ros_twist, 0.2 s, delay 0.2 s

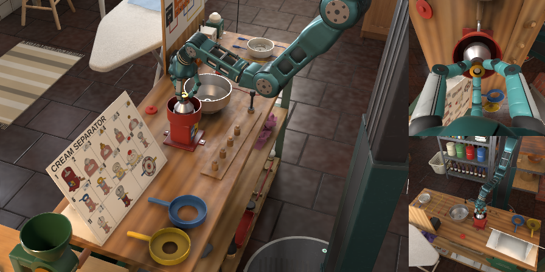R 525 -242 204, 0 -1 -100, -76 65 0, 28, tips 0 -21 153, 19 11 153, -20 12 153. Base. Camera 309 1237 1290, 7 -76 -65, -99 -11 1

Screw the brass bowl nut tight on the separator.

twist: {linear: {x: 0.001, y: 0.005, z: -0.001}, angular: {x: -0.03, y: 0.01, z: -2.00}}
gripper: {position: 0.010}
thumb: {thumb_x: 0.000, thumb_y: 0.036, thumb_z: -0.017}
index: {index_x: -0.043, index_y: -0.027, index_z: -0.025}
middle: {middle_x: 0.043, middle_y: -0.024, middle_z: -0.026}
cmd_vel: {linear: {x: 0.000, y: 0.000}, angular: {z: 0.00}}
